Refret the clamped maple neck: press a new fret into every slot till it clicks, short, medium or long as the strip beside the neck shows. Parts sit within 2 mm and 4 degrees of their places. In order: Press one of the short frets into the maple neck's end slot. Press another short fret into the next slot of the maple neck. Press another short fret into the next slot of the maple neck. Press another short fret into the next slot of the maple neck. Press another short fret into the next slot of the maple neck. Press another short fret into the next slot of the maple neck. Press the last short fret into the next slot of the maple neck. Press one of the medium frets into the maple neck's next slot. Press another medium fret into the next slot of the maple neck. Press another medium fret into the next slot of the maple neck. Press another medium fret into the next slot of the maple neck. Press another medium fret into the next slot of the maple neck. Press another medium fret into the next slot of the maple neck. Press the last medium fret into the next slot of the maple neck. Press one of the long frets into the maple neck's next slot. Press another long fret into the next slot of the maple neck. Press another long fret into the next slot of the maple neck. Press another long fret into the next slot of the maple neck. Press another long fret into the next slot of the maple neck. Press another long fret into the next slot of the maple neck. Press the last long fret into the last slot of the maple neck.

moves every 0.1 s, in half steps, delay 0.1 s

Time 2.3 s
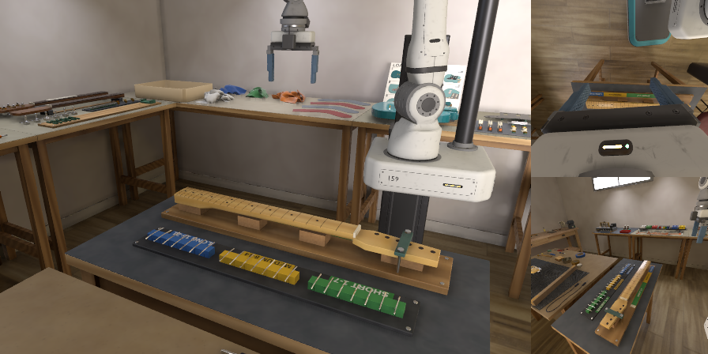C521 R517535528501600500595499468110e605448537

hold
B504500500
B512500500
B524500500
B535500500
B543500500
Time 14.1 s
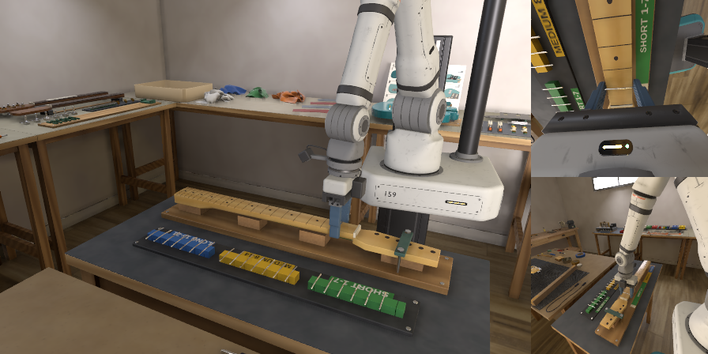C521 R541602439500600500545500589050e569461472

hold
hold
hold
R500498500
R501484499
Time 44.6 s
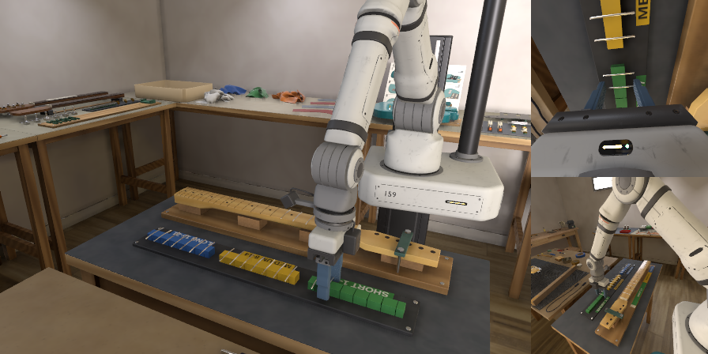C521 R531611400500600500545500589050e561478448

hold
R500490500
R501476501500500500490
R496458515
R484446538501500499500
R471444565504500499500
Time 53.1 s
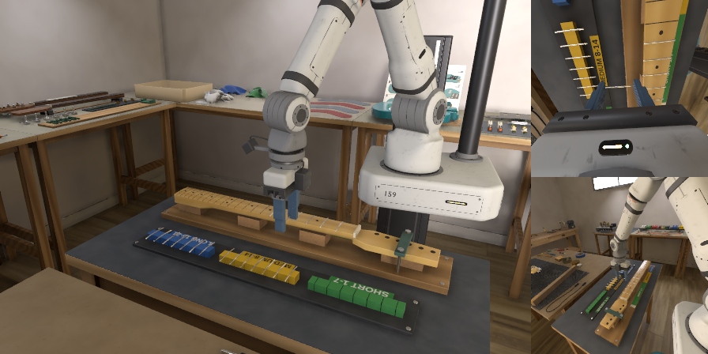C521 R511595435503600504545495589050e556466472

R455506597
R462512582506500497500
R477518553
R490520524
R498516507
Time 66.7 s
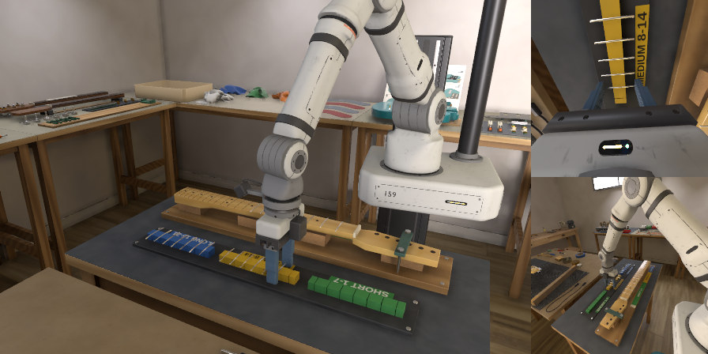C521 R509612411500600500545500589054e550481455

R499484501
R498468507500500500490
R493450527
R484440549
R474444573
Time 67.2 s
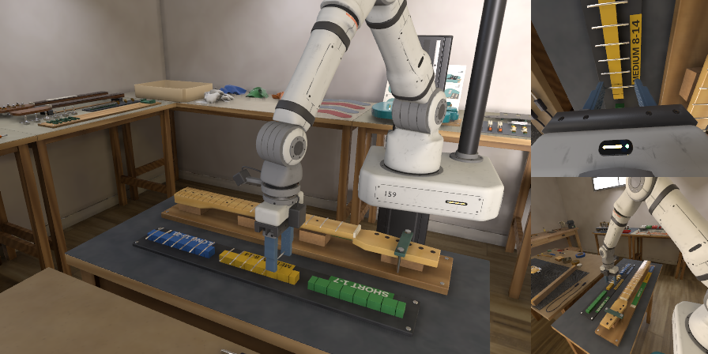C521 R508604414500600500545500589054e551477458

R468456587
R466470597
R463478600
R463484603
R462490601
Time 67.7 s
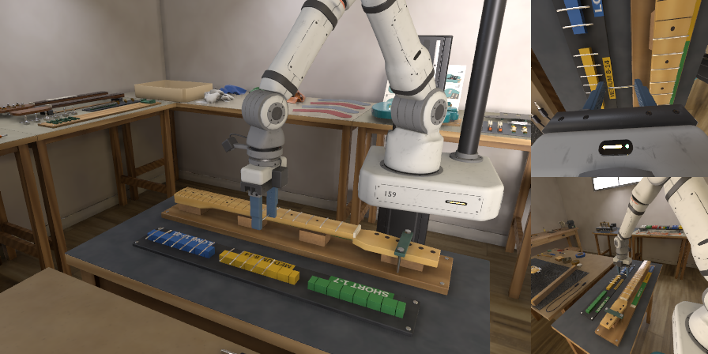C521 R500595437500600499545500589054e552468473

R465496601
R465502599
R470510587
R476516568
R487520538
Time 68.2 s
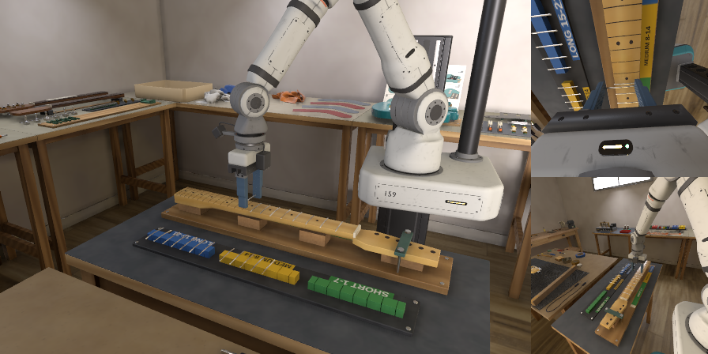C521 R492596460500600499545500589054e548466485

R494518514
R499512501
R500506500
hold
hold
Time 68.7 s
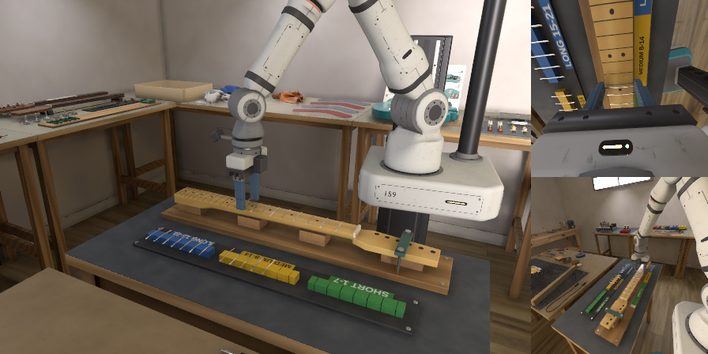C521 R490599464500600500545500589054e545468486

hold
R500506500
R500514500
R500516500
R500512500
R500512500
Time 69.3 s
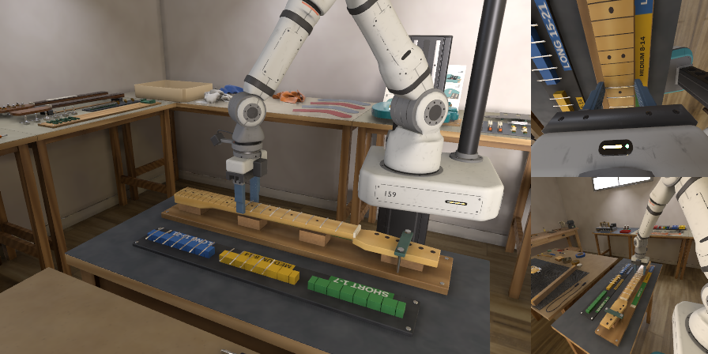C521 R490601464500600500545500589054e544469486

R500514500
R500516500
hold
R500506500
R500498500
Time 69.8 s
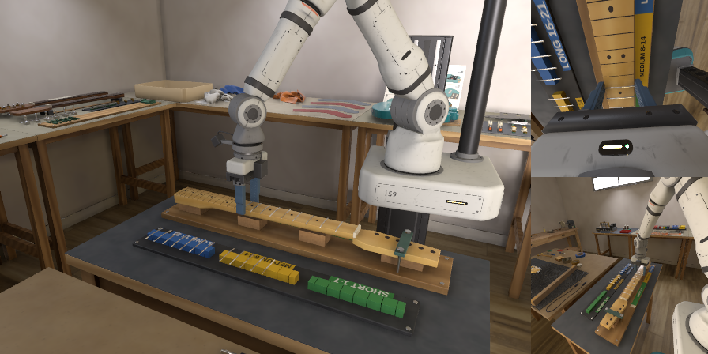C521 R490602464500600500545500589054e543469485

R500496500
R500494500
hold
hold
R500494500500500500512
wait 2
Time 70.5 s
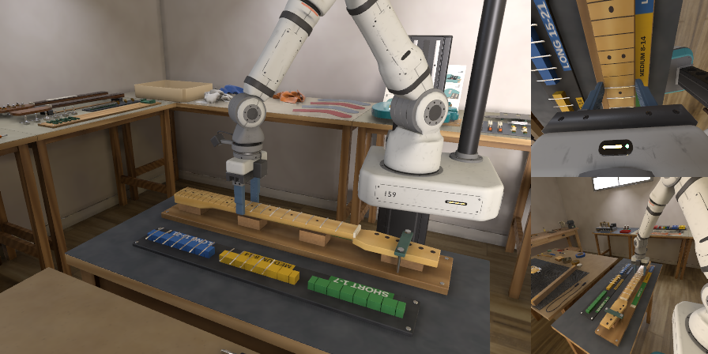C521 R490601464500600500545500589061e543469485

hold
R500492500
R501474499
R507464476
R516468442
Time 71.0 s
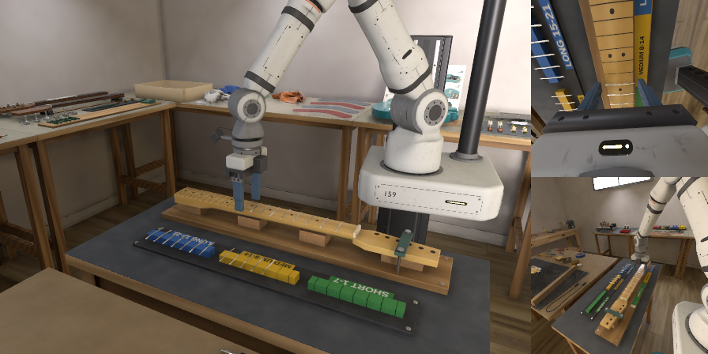C521 R490598463500600500545500589066e545468486

R524482413
R525492403
R527500401
R527506401
R527512401
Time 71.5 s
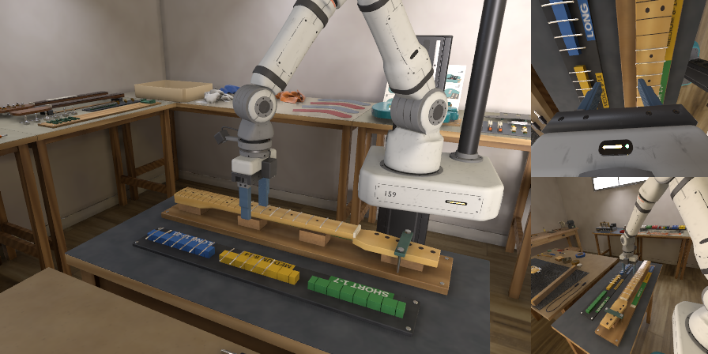C521 R496595442500600500545500589066e550467478

R527518404
R527528407
R525538408
R519550425
R512558452
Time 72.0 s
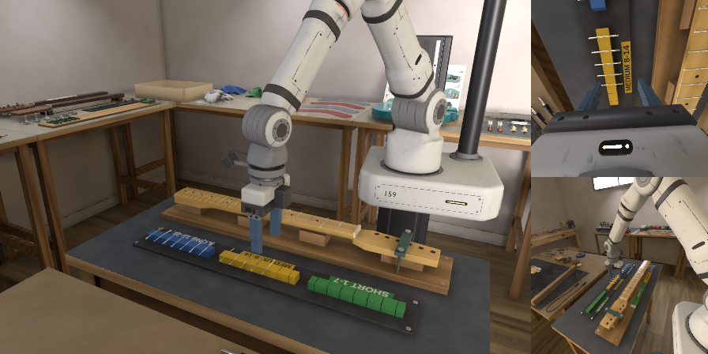C521 R503601418500600500545500589066e550474464

R506552477
R502536493
R500518500
R500508503
R500504500
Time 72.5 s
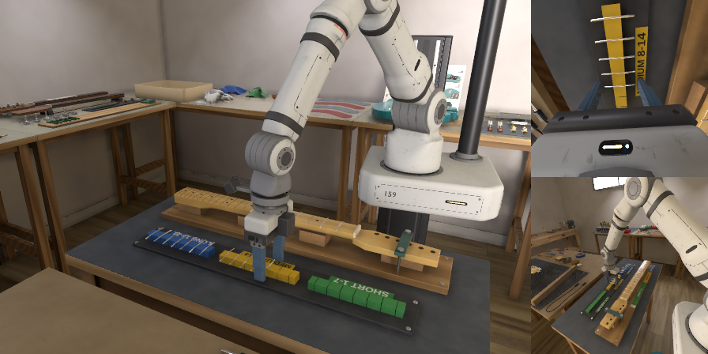C521 R504611414500600500545500589066e547481456

R500502500
hold
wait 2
R500500500500500500481
hold
hold
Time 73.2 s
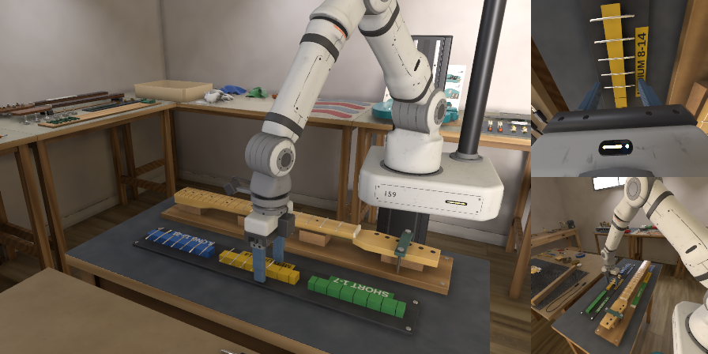C521 R504611414500600500545500589066e547481456

hold
hold
hold
R500490500
R500476503500500500490
R496458515
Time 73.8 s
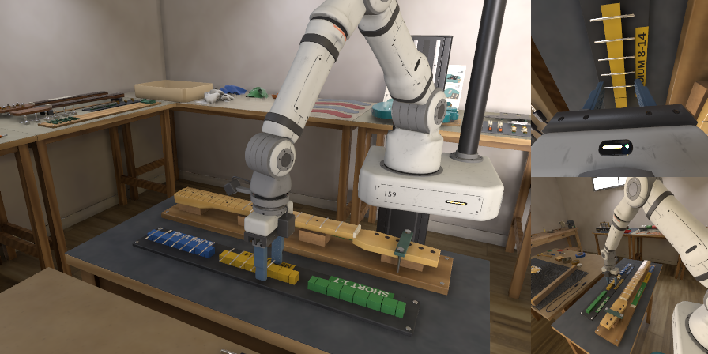C521 R504611414500600500545500589054e547481456

R488446539501500499500
R478444563504500499500
R471452582506500497500
R466466591506500497500
R466476597506500497500
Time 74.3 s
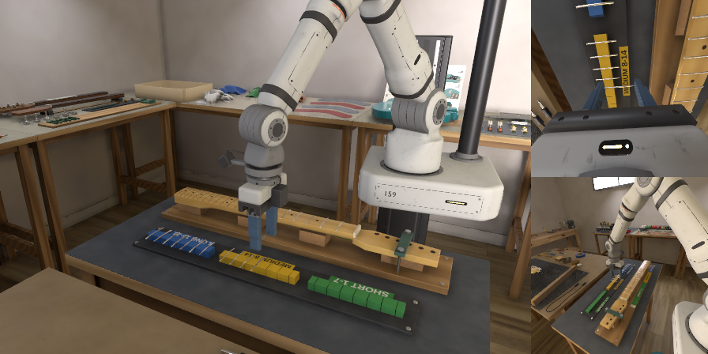C521 R500599425501600502545498589054e549474466

R465482599504500499500
R465488599504500499500
R465494599504500499500
R465500599506500497500
R468506590507500499500
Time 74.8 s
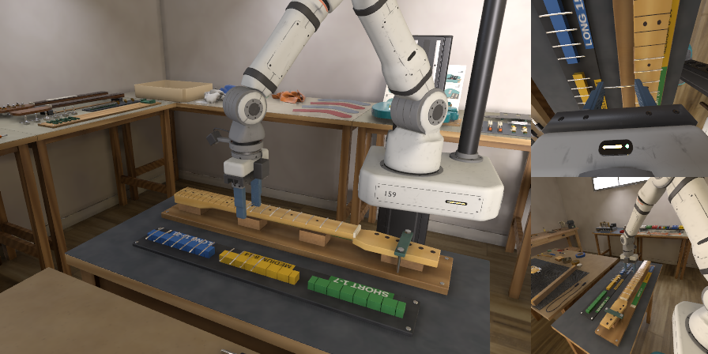C521 R491595449503600505545494589054e546469478

R472512577
R481518552504500499500
R490518527
R497516508
R500510500
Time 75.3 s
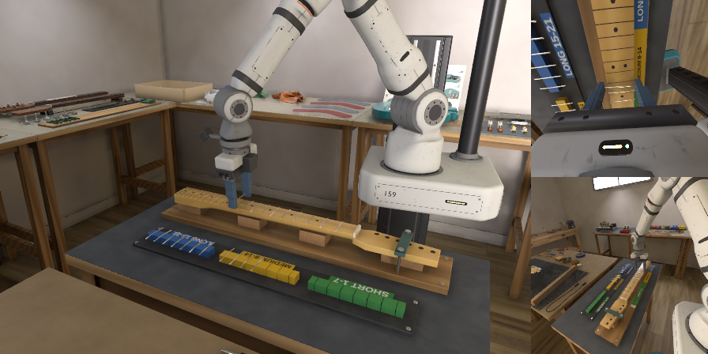C521 R486598465505600508545490589054e541471484

hold
hold
hold
R501500501499500501500
R503502506494500503500
R501504504489500505500
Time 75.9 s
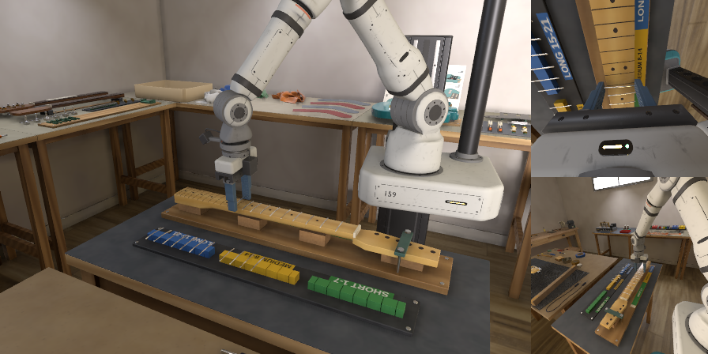C521 R486600465504600508545490589054e541471484

R500508503486500508500
R500508500489500505500
R503510500
R501512499
R500516500
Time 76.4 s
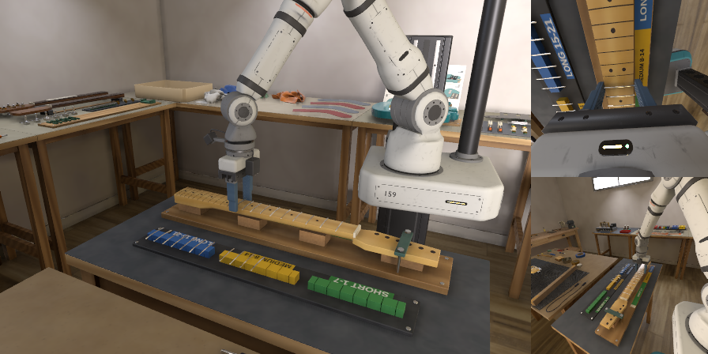C521 R486601466500600500545500589054e541470487

R500518500
R500516500
R500508500
R500500500
R500496500
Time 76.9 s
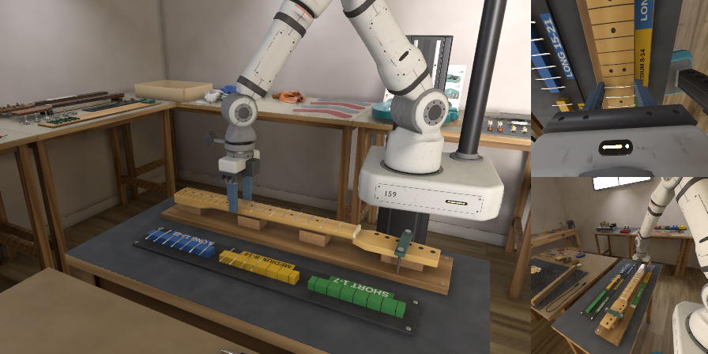C521 R486602466500600500545500589054e541470487

R500494500
hold
hold
R500494500501500501512
hold
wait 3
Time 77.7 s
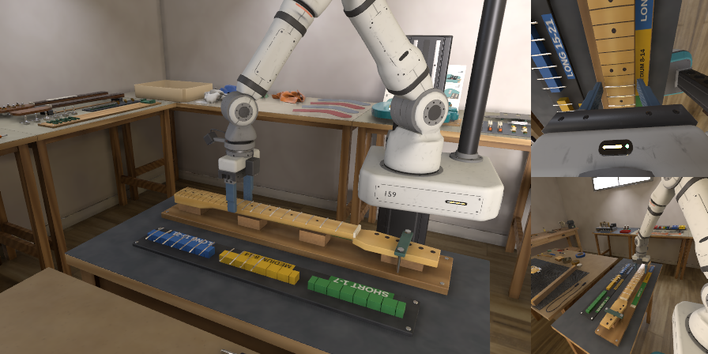C521 R486601466500600500545500589065e541470487

hold
R501492499
R503474497
R506464477
R515468444
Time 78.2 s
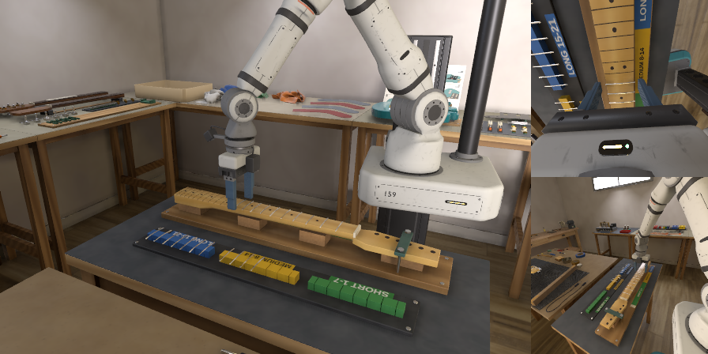C521 R486598465500600500545500589066e543469487

R522482414
R525492403
R525500403499500499500
R525506403
R525514403
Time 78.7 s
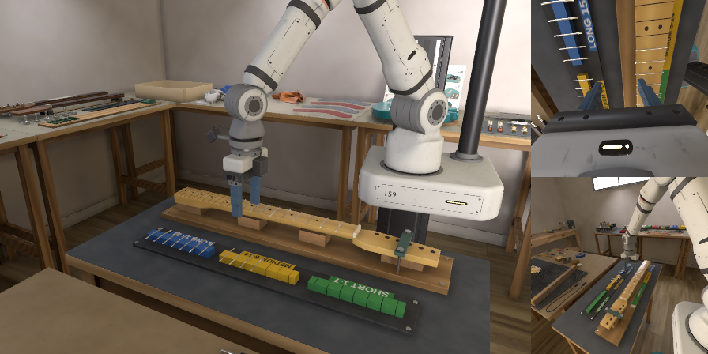C521 R491595444500600500545500589066e547469479

R525518403
R524526407
R522538411
R518550427
R512558452
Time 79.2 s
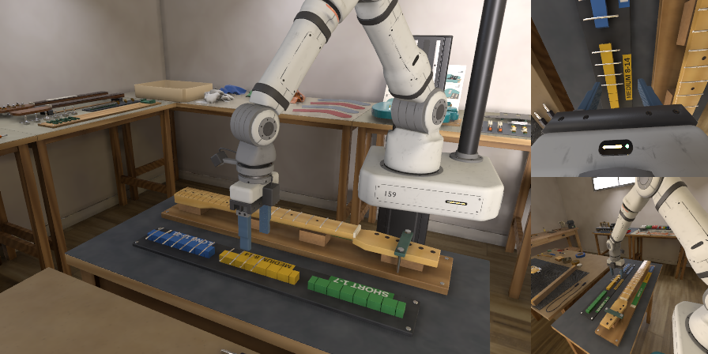C521 R497602421500600501545499589066e547475465

R506552477
R503538494
R500520500
hold
R500502500
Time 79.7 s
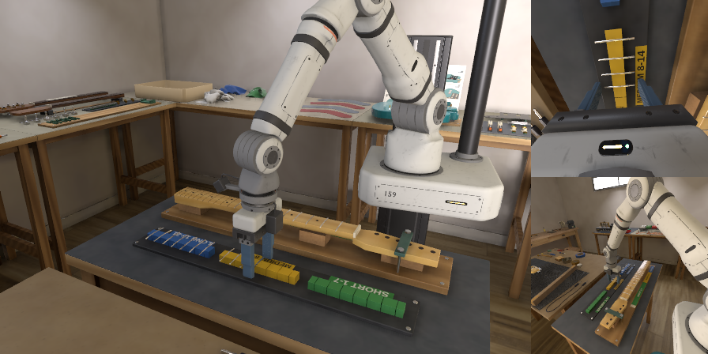C521 R498611417500600500545500589066e544482458

hold
hold
R500500500500500500481
hold
hold
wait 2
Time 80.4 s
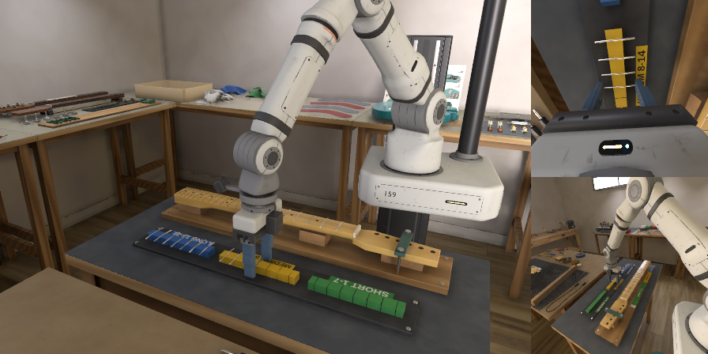C521 R498612416500600500545500589054e544483458

hold
R499490501
R500476503
R496458515500500500490
R488446539501500499500
R478444563504500499500
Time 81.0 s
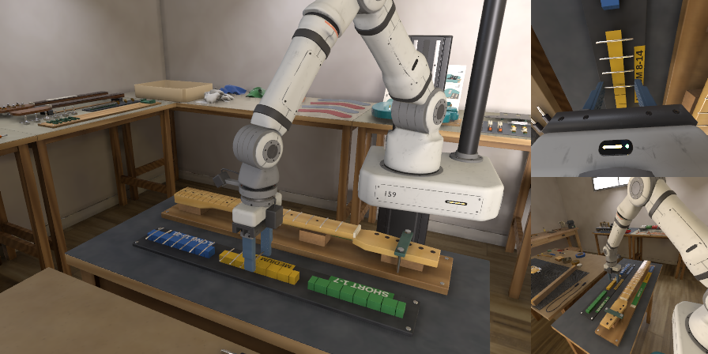C521 R498607417500600500545500589054e545480460

R472452580506500497500
R469466589506500497500
R468476596506500497500
R467482599
R466486597504500499500
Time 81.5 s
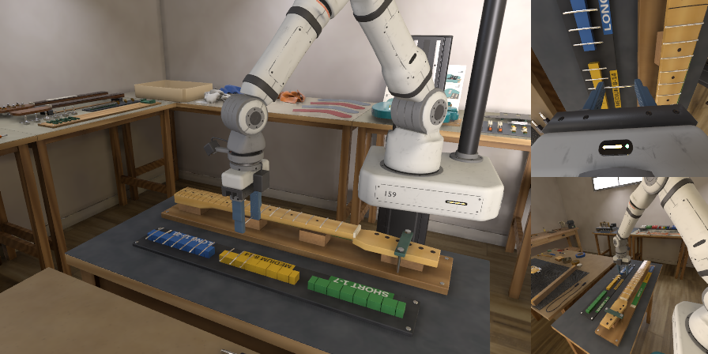C521 R491597437502600503545496589054e545473472

R466494597504500499500
R465500599506500497500
R469506591506500497500
R475514577507500499500
R482518553
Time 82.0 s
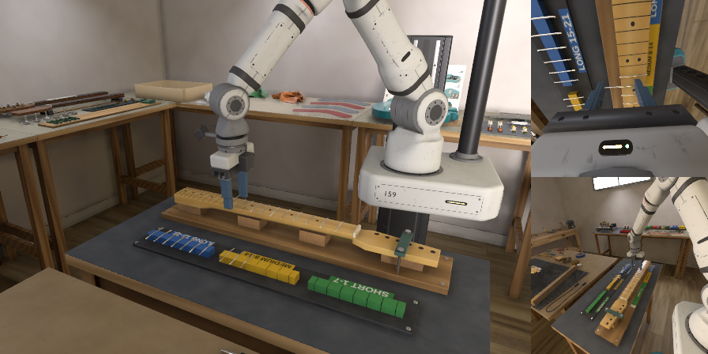C521 R483596461504600507545492589054e541471483

R491520525
R498514507
R500510500
hold
hold
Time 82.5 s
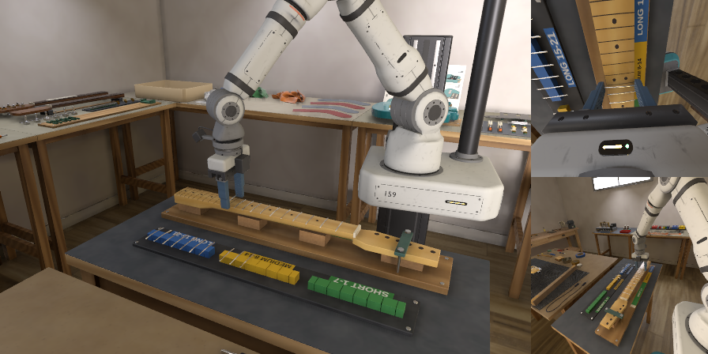C521 R481599468504600509545490589054e538473485

hold
hold
R500500503497500500500
R501502507496500501500
R500504506489500505500
R501506501486500508500
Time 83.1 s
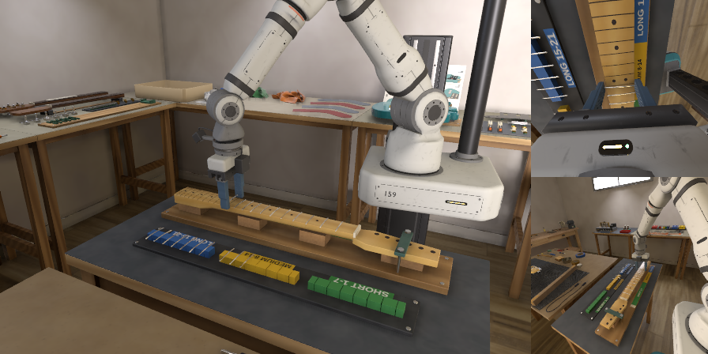C521 R481600468504600507545492589054e538473486

R501508499489500505500
R501510499
R501514499
R500514500
R500516500
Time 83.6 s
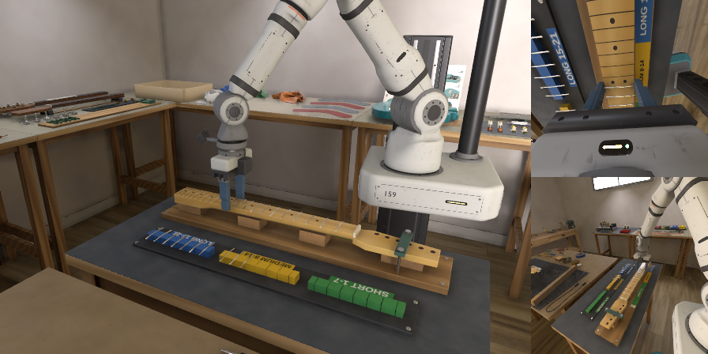C521 R481602468500600500545500589054e539472488

hold
R500506500
R500496500
R500494500
R499492501
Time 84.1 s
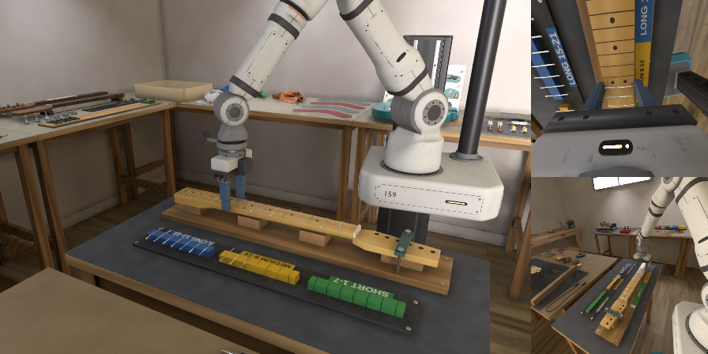C521 R481602468500600500545500589054e539472488

hold
hold
R499492501501500501512
hold
hold
R500492500500500500500
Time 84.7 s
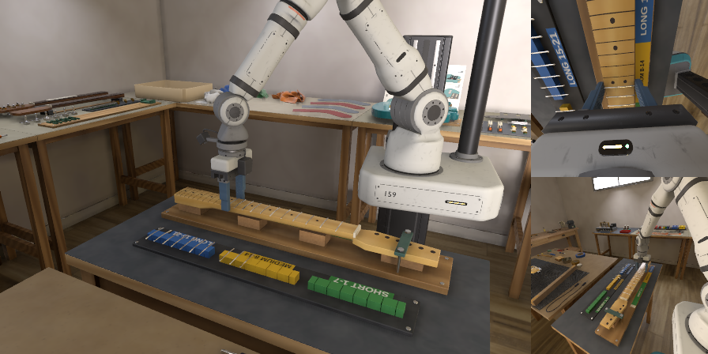C521 R481601468500600500545500589060e539472488

hold
hold
R500492500
R501474499
R506464477
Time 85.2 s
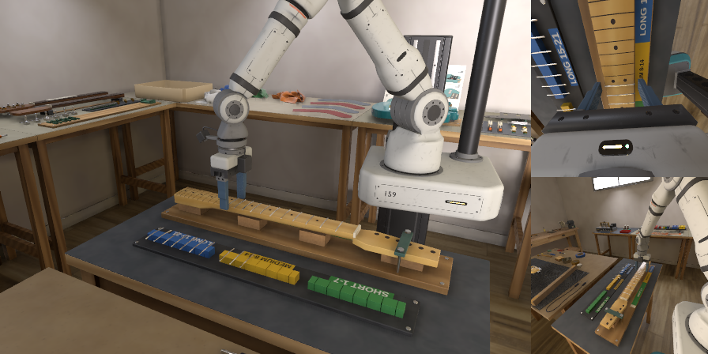C521 R481600468500600500545500589066e539471488

R515468444
R522482414
R524494401
R524502401
R524506404
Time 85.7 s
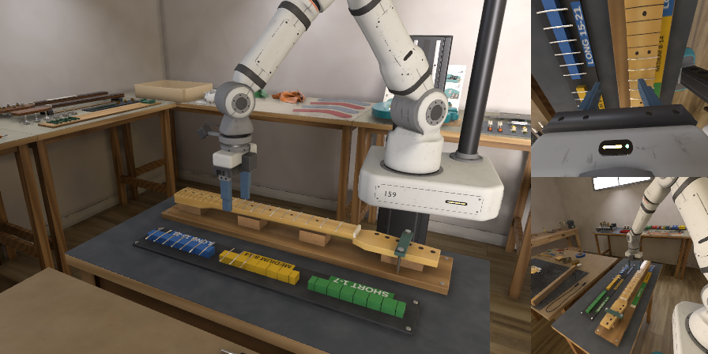C521 R485594451500600501545499589066e544469482

R523512403
R524518404
R521528407
R521538413
R518550430
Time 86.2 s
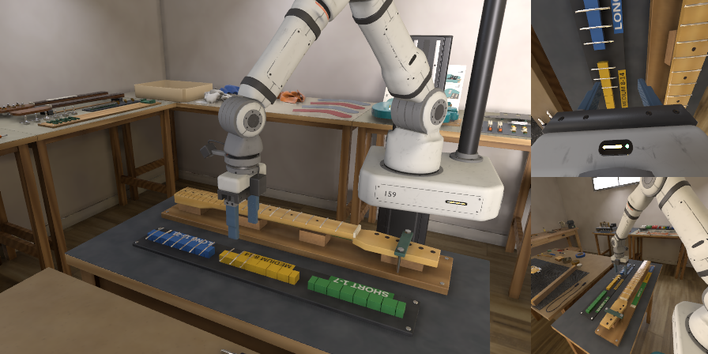C521 R491599428500600501545499589066e545475469

R513558454
R506552477
R502536493
R499518499
R500508500
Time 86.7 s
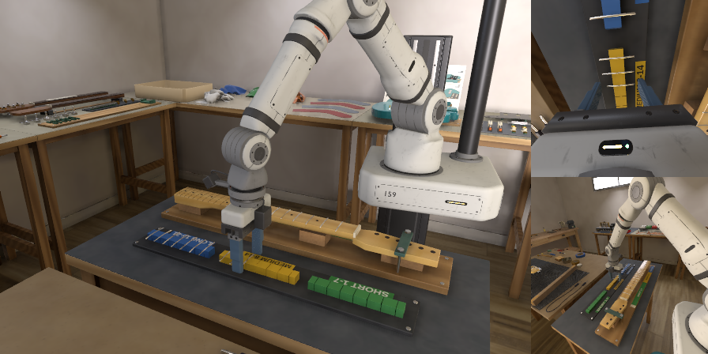C521 R493611419500600501545499589066e542483460

R500504500
hold
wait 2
R500500500500500500481
hold
hold
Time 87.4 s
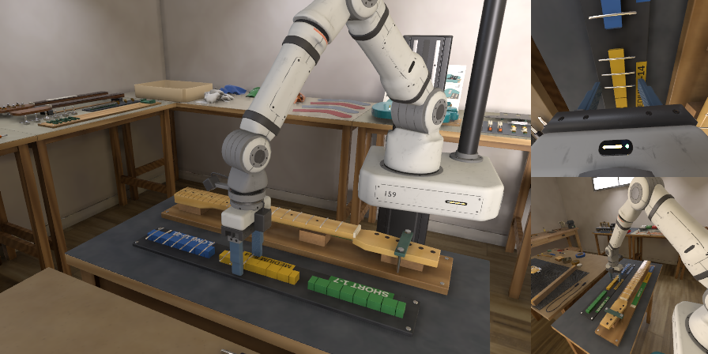C521 R493611419500600501545500589066e541484459

hold
hold
hold
R500490503
R500476503500500500490
R496458515
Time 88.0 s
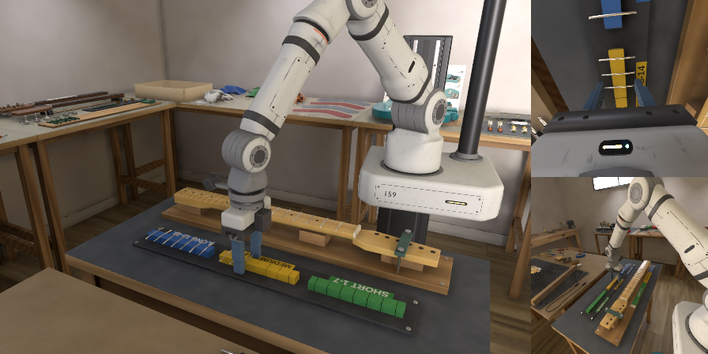C521 R493611419500600501545499589054e541483459

R490444538501500499500
R481442563503500497500
R473452582
R469466589506500497500
R469476594
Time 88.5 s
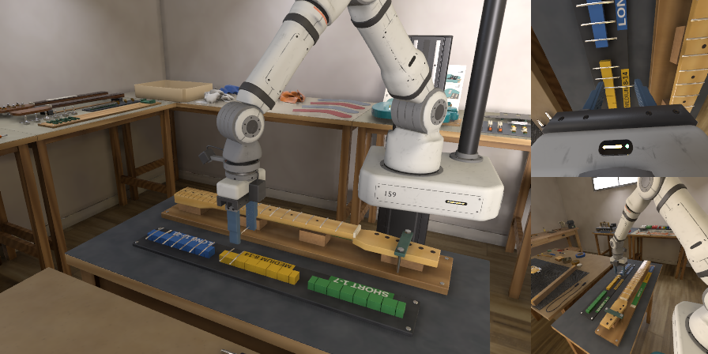C521 R489599430501600501545498589054e544476468

R469484594507500499500
R469488597
R469494597506500497500
R469498597
R470506590506500497500
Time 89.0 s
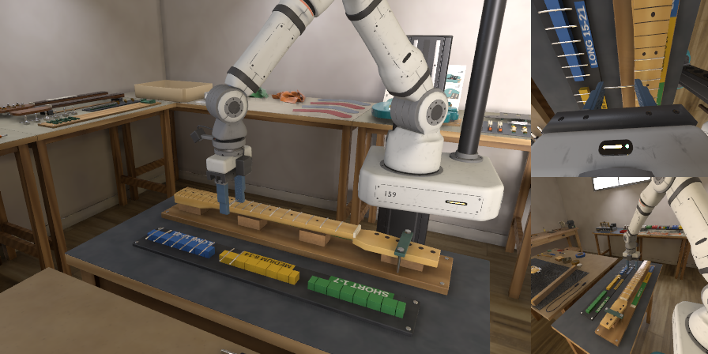C521 R482595454503600505545494589054e541472480

R475514577
R482520553504500499500
R491520525503500500500
R497514506
R500508500
